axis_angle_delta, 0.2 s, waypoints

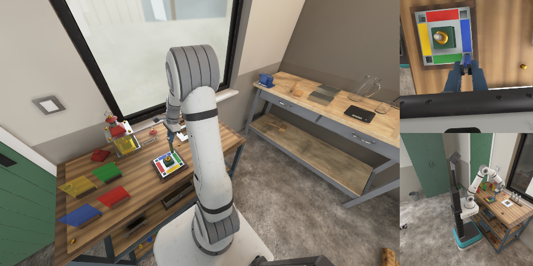R 513 -38 153, -2 27 -96, 100 6 -1, 15. Base. Camera -8 105 707, 60 -39 -70, -55 -83 0

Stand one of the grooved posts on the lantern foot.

position: 0.0 -0.1 0.0; rotation: -0.56 -0.83 0.00 0.5; gripper: 2.8
base: 0.0 0.0 0.0
